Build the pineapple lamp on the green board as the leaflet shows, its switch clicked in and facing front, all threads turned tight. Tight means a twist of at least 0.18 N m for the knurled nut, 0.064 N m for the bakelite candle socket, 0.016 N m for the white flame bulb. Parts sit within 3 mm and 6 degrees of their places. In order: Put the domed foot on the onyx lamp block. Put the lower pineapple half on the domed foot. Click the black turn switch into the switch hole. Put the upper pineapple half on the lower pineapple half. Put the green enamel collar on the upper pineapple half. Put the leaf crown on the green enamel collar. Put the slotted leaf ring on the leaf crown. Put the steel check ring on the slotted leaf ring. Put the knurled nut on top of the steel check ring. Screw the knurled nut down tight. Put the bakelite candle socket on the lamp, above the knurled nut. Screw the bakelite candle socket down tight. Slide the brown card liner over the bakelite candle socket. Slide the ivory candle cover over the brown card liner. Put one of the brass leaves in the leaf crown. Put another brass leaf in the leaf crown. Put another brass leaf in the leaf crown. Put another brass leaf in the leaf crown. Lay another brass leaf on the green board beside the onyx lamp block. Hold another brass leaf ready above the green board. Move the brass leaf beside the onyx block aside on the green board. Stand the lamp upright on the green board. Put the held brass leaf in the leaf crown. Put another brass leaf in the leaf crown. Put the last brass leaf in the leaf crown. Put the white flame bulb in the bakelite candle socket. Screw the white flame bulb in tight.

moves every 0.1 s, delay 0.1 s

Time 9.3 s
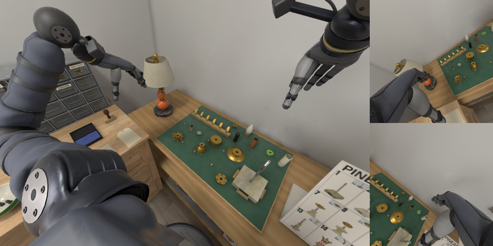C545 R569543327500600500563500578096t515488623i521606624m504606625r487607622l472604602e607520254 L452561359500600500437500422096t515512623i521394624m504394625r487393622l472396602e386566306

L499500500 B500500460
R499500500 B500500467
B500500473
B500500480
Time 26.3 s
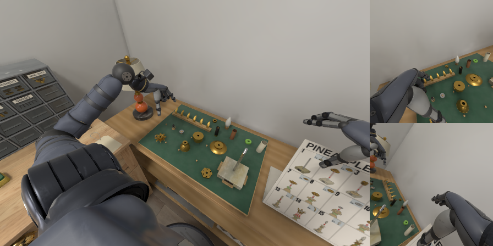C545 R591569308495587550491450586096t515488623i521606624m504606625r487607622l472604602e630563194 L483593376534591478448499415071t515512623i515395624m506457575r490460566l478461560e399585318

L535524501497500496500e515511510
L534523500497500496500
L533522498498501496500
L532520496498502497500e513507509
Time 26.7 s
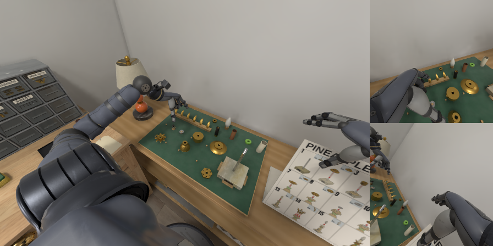C545 R591570308495587550491450586096t515488623i521606624m504606625r487607622l472604602e630563194 L498604376539588473447498415071t515512623i515395624m506457575r490460566l478461560e406589322

L530518495498502497500e512504510
L528516495e511503509
L525515495500501498500e511503508
L522513495500502498500e510502507
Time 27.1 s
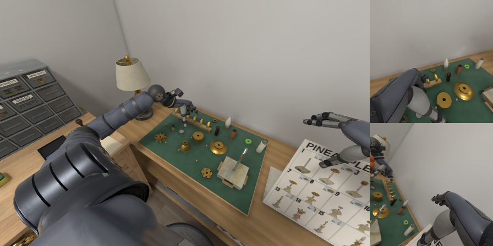C545 R591569308495587550491450586096t515488623i521606624m504606625r487607622l472604602e630563194 L511612374542586470445497417071t515512623i515395624m506457575r490460566l478461560e412591327

L518511494499502499500e509502506
L515509495e508501505
L513507496500501499500e506500504
L509505497e504500503
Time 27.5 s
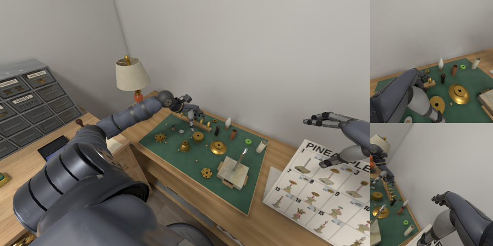C545 R591569308495587550491450586096t515488623i521606624m504606625r487607622l472604602e630563194 L520617372542585468443497418071t515512623i515395624m506457575r490460566l478461560e416592330

L505504498e502500502
L503502499
hold
hold
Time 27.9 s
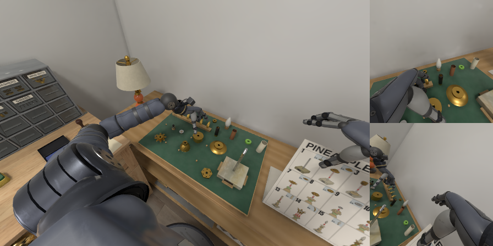C545 R591569308495587550491450586096t515488623i521606624m504606625r487607622l472604602e630563194 L523619371542585468442498419071t515512623i515395624m506457575r490460566l478461560e417592331

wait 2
L502500499t500498500i500504501
L506500497500501500500t500490502i500516502
L512501495500502500500t500487501i500517501
L518504493501503501500t500486500i500513500
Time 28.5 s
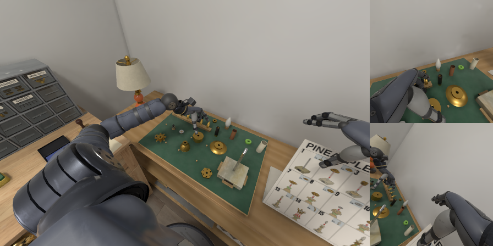C545 R591569308495587550491450586096t515488623i521606624m504606625r487607622l472604602e630563194 L523619371542584467442498419068t515511623i515397624m506457575r490460566l478461560e418593331

L524508490502504501500t500489500i500504500
L527511487502506501500t500496500i500506500m500500499l501500499
L526515486502507501500t500486500i501517499m500500497r500500498l501500498
L523519487502506500500t500494500i500505500m500500499r500500499l500500499
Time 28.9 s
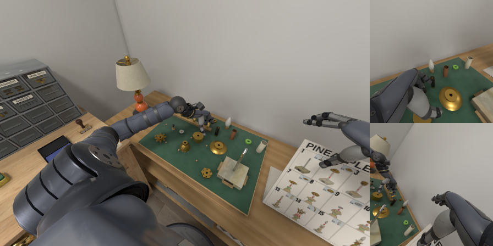C545 R591569308495587550491450586096t515488623i521606624m504606625r487607622l472604602e630563194 L533623366539586466436498423043t515494624i515414625m506457574r490460566l479461560e426598332

L517520489501504500500t499500500i500495500m500500501r500500501
L512519490501503500500t500505500l500500501
L508516493
L506513494
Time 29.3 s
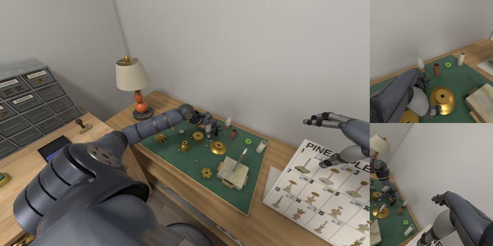C545 R591569308495587550491450586096t515488623i521606624m504606625r487607622l472604602e630563194 L541631361536587465431500428039t515490625i515416625m506457574r490460566l478461559e433603331

L504509496
L502506498
hold
hold
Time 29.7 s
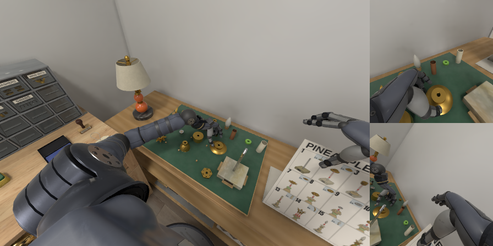C545 R591569308495587550491450586096t515488623i521606624m504606625r487607622l472604602e630563194 L543635360536587465431500428040t515491624i515415625m506457574r490460566l479461560e434605330

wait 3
L502504498t500496500i500503500
L504508497t500488499i500511500m500500498r500500498l500500499
L506512495t500495500i500504500m500499500r500500499l501500500
L507514494t500501500i500499500m500500501l501500500
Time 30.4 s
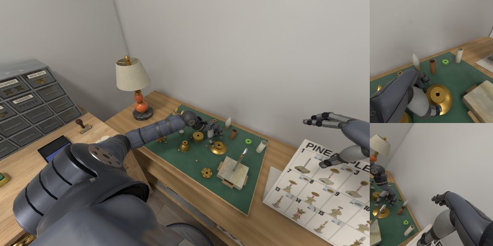C545 R591569308495587550491450586096t515488623i521606624m504606625r487607622l472604602e630563194 L544637359536587465431500428034t515487624i515419625m506457574r490460566l479461559e435606329

L505512495m500500501r500500501l500500501
L503508497
hold
hold
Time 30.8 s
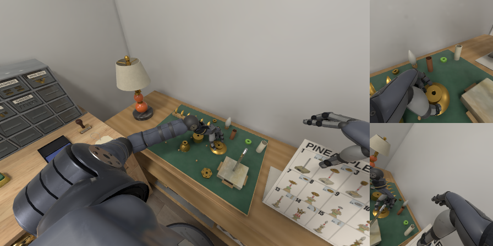C545 R591569308495587550491450586096t515488623i521606624m504606625r487607622l472604602e629563194 L546642357536587465431500428035t515488624i515419625m506456574r490460566l479461560e437609328

L500500500
hold
Lt500495500i500504500
Lt500488500i500512500
Lt500498500i500503500
Lt500493499i500506499m500500499r500500499l500500499
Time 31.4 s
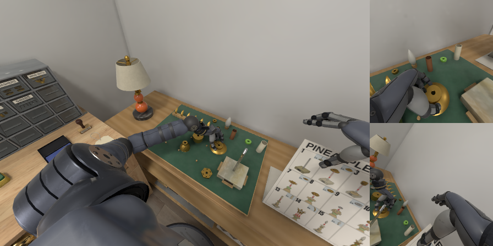C545 R591569308495587550491450586096t515488623i521606624m504606625r487607622l472604602e630563194 L546642357536587465431500428030t515484624i515422625m506456574r490460566l479461560e437609328

Lt500488498i501512498m500500497r500500497l500500497
Lt501482497i502517497l501500497
Lm500500497r500500497
Lt501482497i502517497m500500497r500500497l501499498
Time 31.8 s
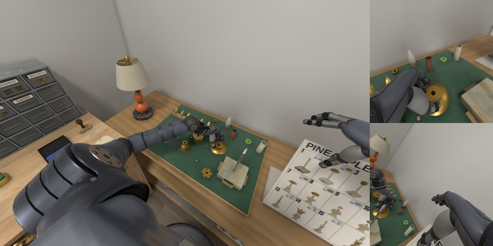C545 R591569308495587550491450586096t515488623i521606624m504606625r487607622l472604602e630563194 L546642357536587465431500428025t516481624i516425625m506456571r490460563l479461557e437609328

Lm500500497l501500498
Lt500482496m500500497r500500497l500500498
L500500499m500500497r500500497l500500498
L500495499
L500486500i501518496m500500497r499499497l500499498
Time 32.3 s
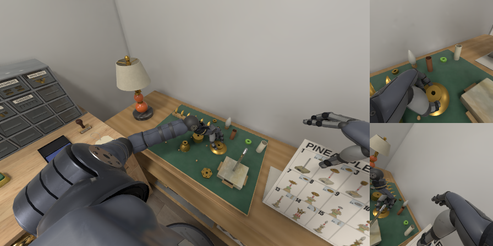C545 R591569308495587550491450586096t515488623i521606624m504606625r487607622l472604602e630563194 L546642357536587465431500428024t516480624i516425625m506456567r491460560l479460554e437609328

L501470499500501500500
L502457495500503500500
L503447490500505500500t502483496m500499498r500499499l500499498
L505442485500506500500
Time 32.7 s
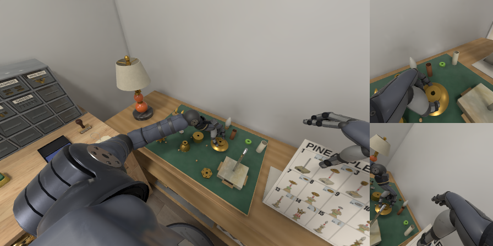C545 R591569308495587550491450586096t515488623i521606624m504606625r487607622l472604602e630563194 L547631356535587465429500429024t515480624i515425625m506456564r490459557l478459552e437606331

L506441480500507500500
L507443477500508500500r500498499
L508445474500508500500
L509447471499508500500
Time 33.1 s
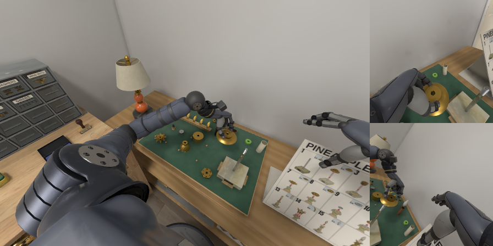C545 R591569308495587550491450586096t515488623i521606624m504606625r487607622l472604602e630563194 L549606348532587462423500436025t515480624i515425625m506455563r490458556l478458551e443599338

L510452465499507500500
L511459461500507500500
L511474460500506500500
L510490462500504500500
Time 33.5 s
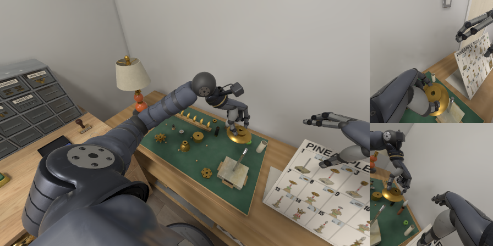C545 R591569308495587550491450586096t515488623i521606624m504606625r487607622l472604602e630563194 L553585333527587459416500445025t515480624i515425625m506455563r490457556l478458551e455593345

L507507473
L504518486499501500500
L501518495
L500513499
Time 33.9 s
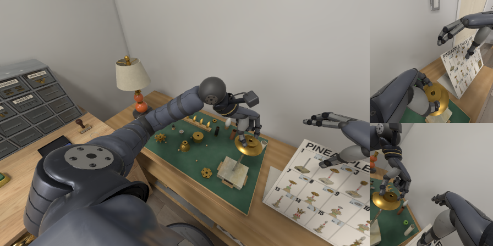C545 R591569308495587550491450586096t515488623i521606624m504606625r487607622l472604602e629563194 L556586321525587457414500448025t515480624i515425625m506455563r490457556l478458551e460595344

L500506500
L500502500
hold
hold
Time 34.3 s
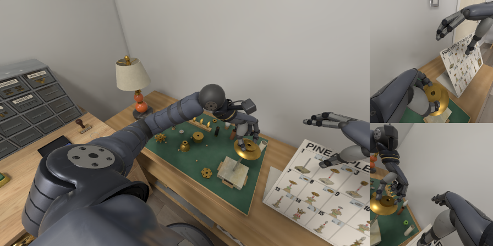C545 R591569308495587550491450586096t515488623i521606624m504606625r487607622l472604602e629563194 L556590321525587457414499449025t515480624i515425625m506455563r490457556l478458551e459597343

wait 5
L500501501
L500504500
L500505500
L499505500
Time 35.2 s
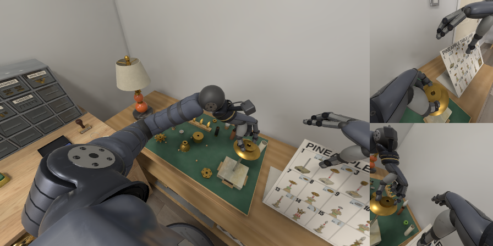C545 R591569308495587550491450586096t515488623i521606624m504606625r487607622l472604602e629563194 L556591321525587457414499449025t515480624i515425625m506455563r490457556l478458551e459597342

L499505500501500500500
hold
L500501500
hold
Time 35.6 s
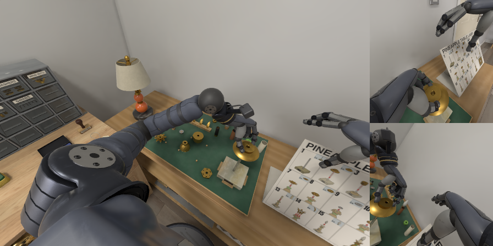C545 R591569308495587550491450586096t515488623i521606624m504606625r487607622l472604602e630563194 L556593321525587458414500449025t515480624i515425625m506455563r490457556l478458551e458598342

hold
L500504500
L500509500
L500517500
L499524500
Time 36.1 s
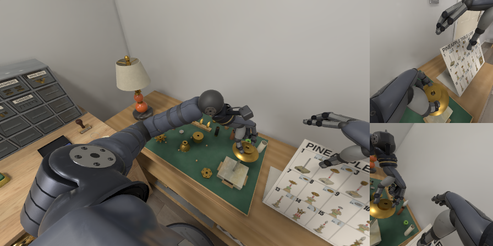C545 R591569308495587550491450586096t515488623i521606624m504606625r487607622l472604602e629563194 L556595321525587458414500449025t515480624i515425625m506455563r490457556l478458551e457599341

L499529500
L500531499
L500532500
L500532500
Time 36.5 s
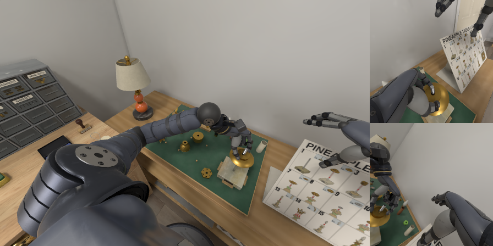C545 R591569308495587550491450586096t515488623i521606624m504606625r487607622l472604602e630563194 L556607321525587457414500449025t515480624i515425625m506455563r490457556l478458551e452604337

L499532500
L499531500
L500531500
L500529500
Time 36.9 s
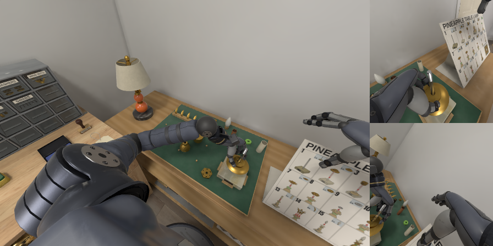C545 R591569308495587550491450586096t515488623i521606624m504606625r487607622l472604602e629563194 L556621321525587457414500449025t515480624i515425625m506455563r490457556l478458551e447608332

L500525500
L500520499
L500513500
L499508500
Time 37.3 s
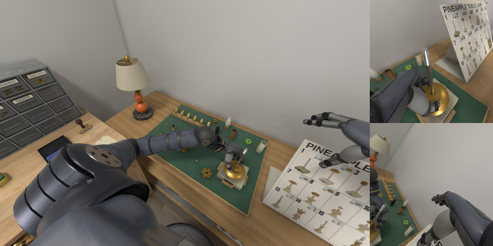C545 R591569308495587550491450586096t515488623i521606624m504606625r487607622l472604602e629563194 L556633321525587457414500449025t515480624i515425625m506455563r490457556l478458551e445611328

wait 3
L500500500t500491499i501509499
Lt500499500i500500501
Lt500501500i500498500
Lt500502500i500498500
Lt500504500i500497500
Lt500509500i500493500m500501503r500501502l500501501
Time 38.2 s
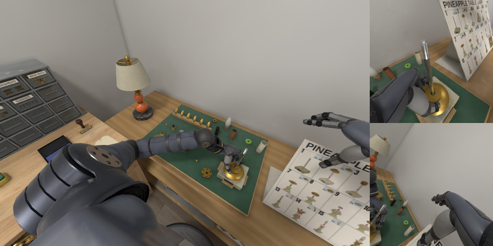C545 R591569308495587550491450586096t515488623i521606624m504606625r487607622l472604602e630563194 L556635321525587458414500449028t515482624i515423625m506455563r490457556l478458551e444612328

Lt500516500i500485500m500501506r500503503l501502505
Li500488500m500500506r500501505l500501504
Lm500500506r500501503l501502504
Lm500500505r500500502l500501504
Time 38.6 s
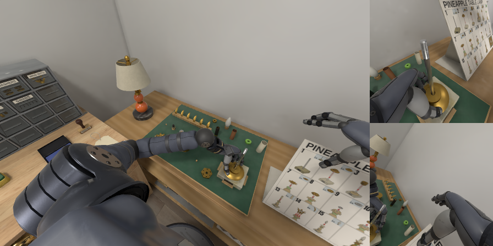C545 R591569308495587550491450586096t515488623i521606624m504606625r487607622l472604602e630563194 L556635321525587458414500449048t515496625i515409626m506456568r490459559l478460554e444612327

Lm500500504r500501505l501501504
Ll500499503
L499497501r500500504l500500502
L497492504m500500501l500500501
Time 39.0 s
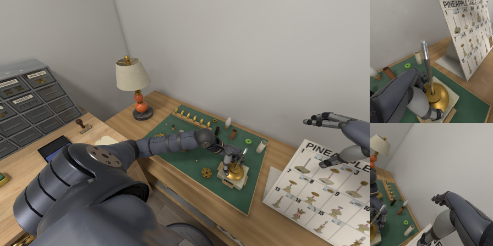C545 R591569308495587550491450586096t515488623i521606624m504606625r487607622l472604602e630563194 L556635321525587458414500449052t515499624i515408626m506456573r490460564l479461559e444612327

L495483509
L492474514
L487473521500502500500
L481479532500507500500
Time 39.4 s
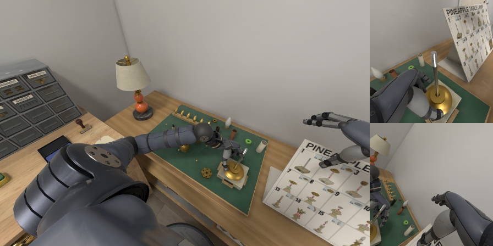C545 R591569308495587550491450586096t515488623i521606624m504606625r487607622l472604602e629563194 L554628325525587458414500448052t515499624i515408626m506456574r490459566l478461560e443608331

L475488542500512501500
L471494549500517501500
L470498552500521500500
L470500552501522499500
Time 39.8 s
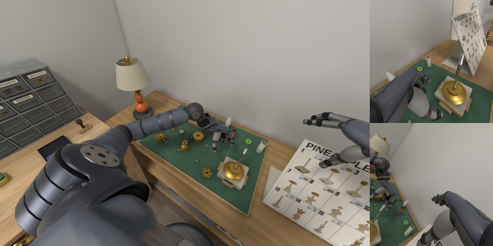C545 R591569308495586550491450586096t515488623i521606624m504606625r487607622l472604602e630563194 L544622342517587454407499463052t515499624i515408626m506456574r490459566l478461560e437598337

L470501551501522500500
L470503549501522500500
L472505544501519500500
L475508537501514500500
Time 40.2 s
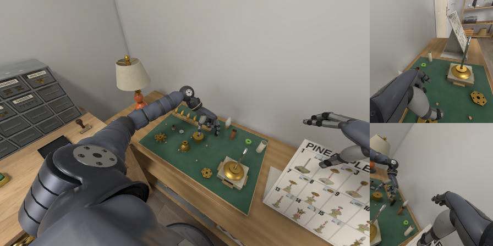C545 R591569308495587550491450586096t515488623i521606624m504606625r487607622l472604602e630563194 L530622364502588452400500495052t515499624i515408626m506456574r490459566l478461560e441592343

L480513525501509500500
L487518511501505501500
L493518501501502501500
L497513497
